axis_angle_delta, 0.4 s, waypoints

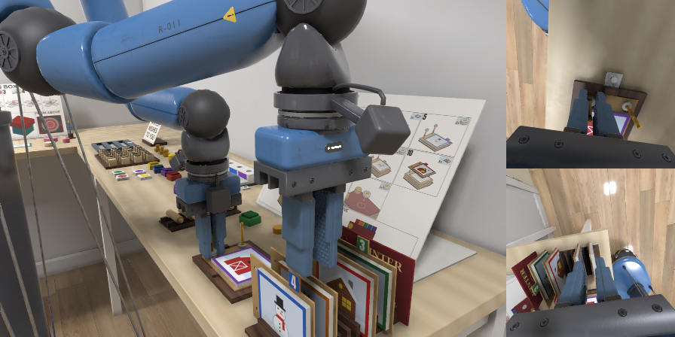R 627 -352 146, 0 0 -100, -75 -66 0, 19. L 458 -126 28, 0 1 -100, 75 66 0, 13. Base. Camera 632 -674 317, -18 95 -26, 98 18 -2

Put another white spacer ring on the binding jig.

right position: 0.0 0.0 -2.5
left position: 0.0 0.0 0.0; gripper: 1.8
base: 0.0 0.0 0.0
